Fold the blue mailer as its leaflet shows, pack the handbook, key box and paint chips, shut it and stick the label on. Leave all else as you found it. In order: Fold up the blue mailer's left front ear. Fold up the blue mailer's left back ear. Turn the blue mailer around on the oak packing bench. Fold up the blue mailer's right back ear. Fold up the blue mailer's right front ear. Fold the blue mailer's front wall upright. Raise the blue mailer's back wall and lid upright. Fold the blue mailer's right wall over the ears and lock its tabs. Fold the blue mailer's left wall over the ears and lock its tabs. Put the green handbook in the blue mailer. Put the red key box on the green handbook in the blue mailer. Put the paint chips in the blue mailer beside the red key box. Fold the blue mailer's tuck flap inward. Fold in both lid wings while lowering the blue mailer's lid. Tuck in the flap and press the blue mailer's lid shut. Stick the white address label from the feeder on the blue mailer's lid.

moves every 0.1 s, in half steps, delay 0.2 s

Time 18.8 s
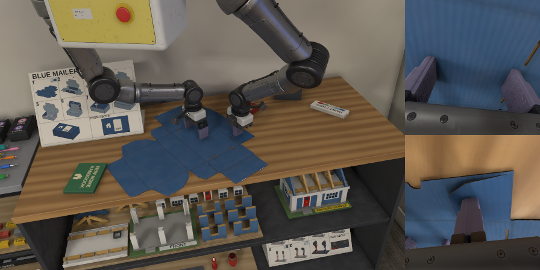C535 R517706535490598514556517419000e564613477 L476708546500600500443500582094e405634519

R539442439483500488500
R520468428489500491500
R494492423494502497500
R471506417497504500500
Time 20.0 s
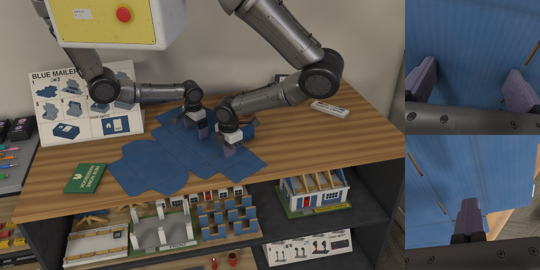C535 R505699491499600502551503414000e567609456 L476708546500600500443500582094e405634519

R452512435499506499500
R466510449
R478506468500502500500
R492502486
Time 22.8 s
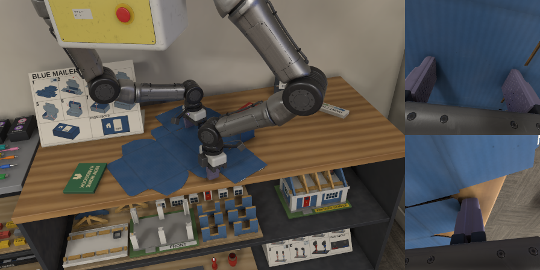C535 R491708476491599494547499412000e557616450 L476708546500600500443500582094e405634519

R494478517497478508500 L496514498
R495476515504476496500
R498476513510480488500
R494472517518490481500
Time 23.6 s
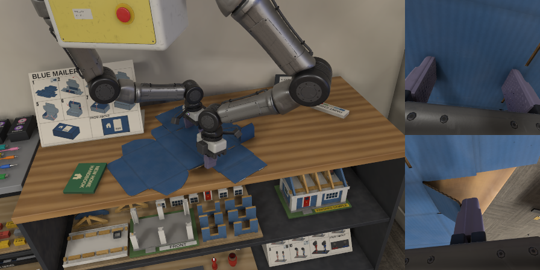C535 R488697481491599493561500421000e559616456 L476708546500600500443500582094e405634519

R459490555517506500500
R462502555514504506500
R463516551513500507500
R468530547510500507500
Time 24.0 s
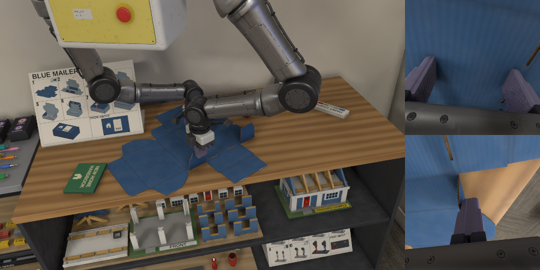C535 R481694491496600506558507419000e554620457 L476708546500600500443500582094e405634519

R472540540508500506500
R481544529
R485544519
R491538511
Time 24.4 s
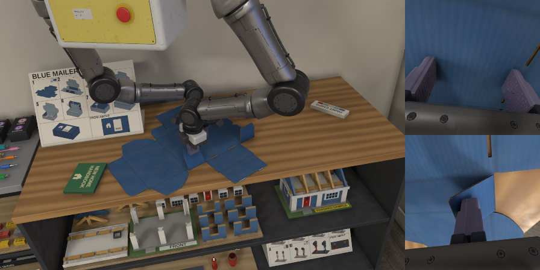C535 R474701502490599514557517419000e546625463 L476708546500600500443500582094e405634519

R496528504
R499514501
R501504499
R507478490497500497500
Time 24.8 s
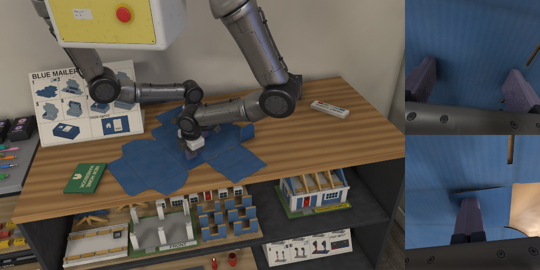C535 R472707504490599514557517419000e543627465 L476708546500600500443500582094e405634519

R516446476493500496500
R530434456487500493500
R540440440485500490500 L496510498
R536448444486500491500 L496492498
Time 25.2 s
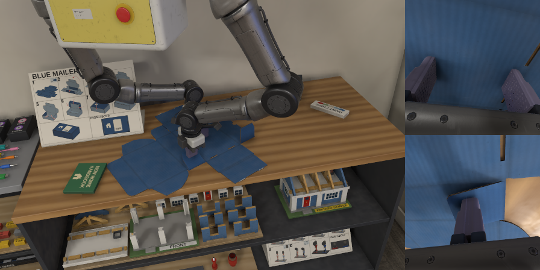C535 R473702502492599512557514419000e546625463 L476708546500600500443500582094e405634519

R521454461490500493500 L496470498
R506462480492500494500 L500460500
R499472493493500496500 L501468501
R500486500 L501484501
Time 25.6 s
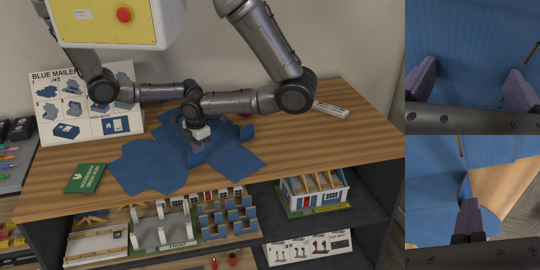C535 R480689491499600502557503418000e553621459 L476705546500600500443500582094e403635518

hold
L500500500
hold
hold
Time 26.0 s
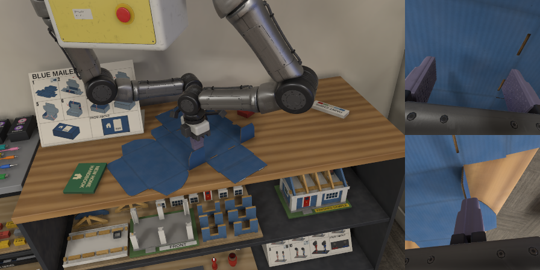C535 R480686491500600500557500418000e553621459 L476701546500600500443500582094e402635518

hold
R497502500
hold
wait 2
R500500500500500500540
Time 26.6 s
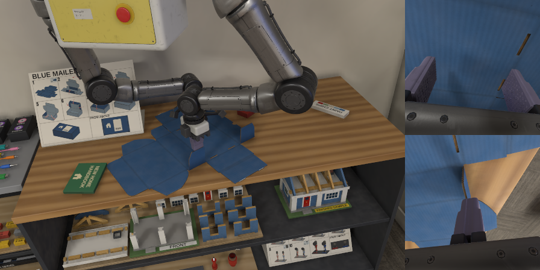C535 R480687491500600500557500418000e552621459 L476701546500600500443500582094e402635518

hold
hold
hold
hold
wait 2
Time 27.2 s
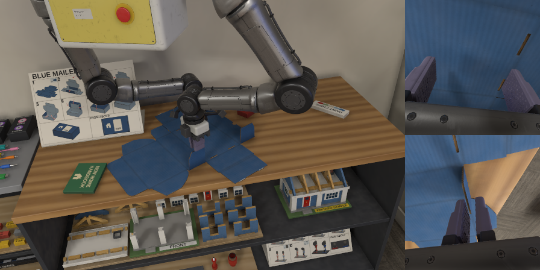C535 R480687491500600500557500418016e552621459 L476701546500600500443500582094e402635518

hold
R499506501
R496526507
R492550515
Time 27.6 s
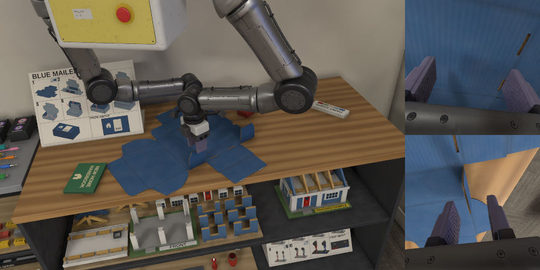C535 R480687491500600500557500418040e552621459 L476701546500600500443500582094e402635518

R492560515500502500500
R495556510
R499542501
R500528500
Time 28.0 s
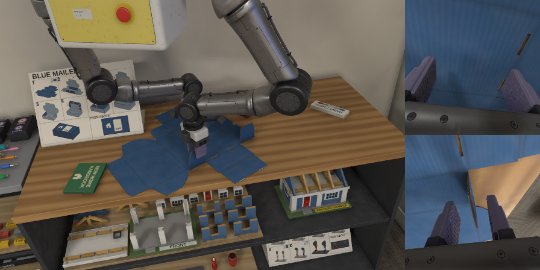C535 R478697493500600500557500418040e548624461 L476701546500600500443500582094e402635518

hold
R500504500
R500500500
hold
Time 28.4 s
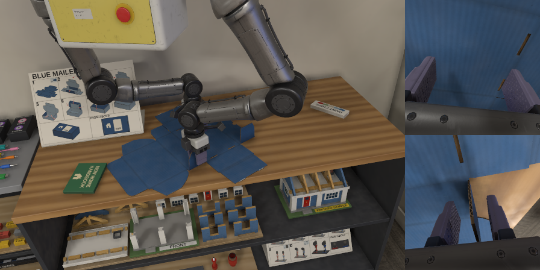C535 R478702494500600500557500418040e547625462 L476702546500600500443500582094e402635518

hold
hold
R500500500500500500460
hold
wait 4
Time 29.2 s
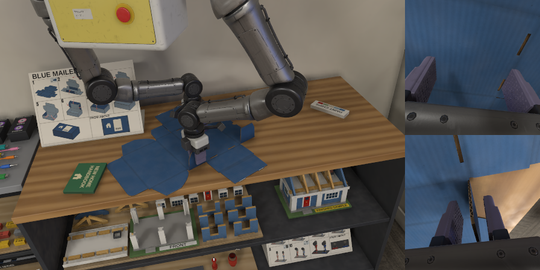C535 R478702494500600500557500418027e547625462 L476702546500600500443500582094e402635518

hold
hold
R500500489500506500500 L485496492500502500500
R499498470500518500500 L458490476500508500500
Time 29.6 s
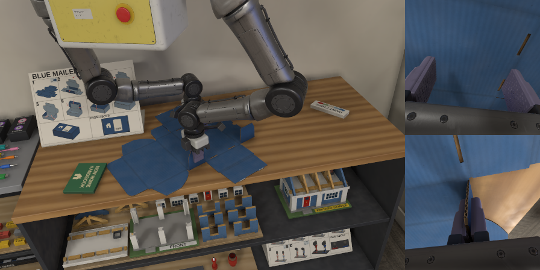C535 R478702494500600500557500418002e547625462 L476702546500600500443500582094e402635518

R496496452500528500500 L436486461500512500500
R488496443500532500500 L426482454500514500500
R482498443500532500500 L423480457500516500500
R475498447500534500500 L421480457500516500500
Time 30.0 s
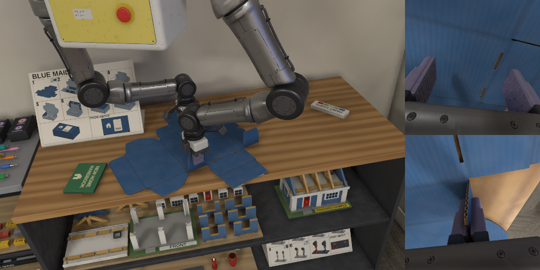C535 R478701488500600500547500412002e547624456 L469700542500600500447500585094e393636515

R469500450500534500500 L422482455500514500500
R467500454500532500500 L422482452500514500500e414486485
R473500460500532500500 L422480455499516501500
R478500468500534500500 L421480457499516501500
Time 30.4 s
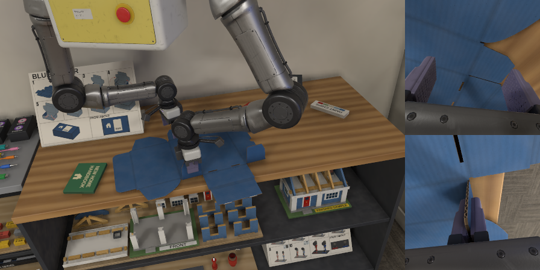C535 R473701477500600500523500403002e542624445 L452695532501600500457500590094e375635510

R484500477500534500500 L422482455500514500500
R489500483500534500500 L424482454500514500500
R496500496500534500500 L422482455500516500500
R503500503500532500500 L423480457500516500500
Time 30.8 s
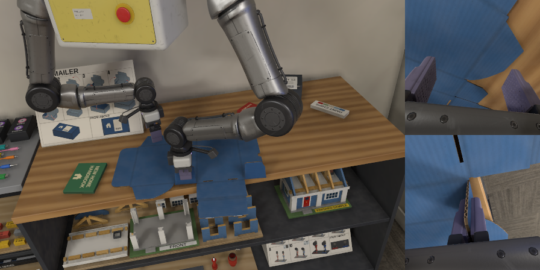C535 R468701469500600500495500400002e536623436 L434690521500600500468500595094e353629506

R505500514500532500500 L423480457500514500500
R506500524500534500500 L429482457500514500500
R506500536500534500500 L440486466500512500500
R504498545500534500500 L458490476499508501500
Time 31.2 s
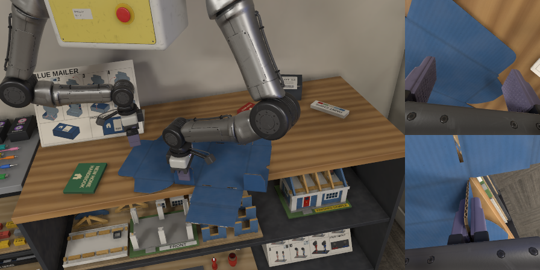C535 R468701470500600500474500403002e534623433 L420687513501600500478500598094e340622504

R503498555500534500500 L476494487
R501500565500534500500 L490498495500502500500
R495500573501534499500
R488500580501532499500 L500500500
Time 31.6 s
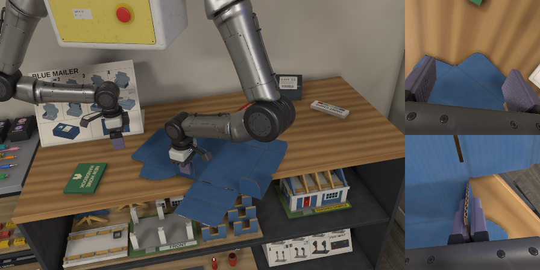C535 R469701481500600499447499415002e529626435 L410684507500600500484500599094e331616503

R485500583501532501500e461526543
R482500586501532501500e458526548
R478498587501532501500
R469498584500532500500
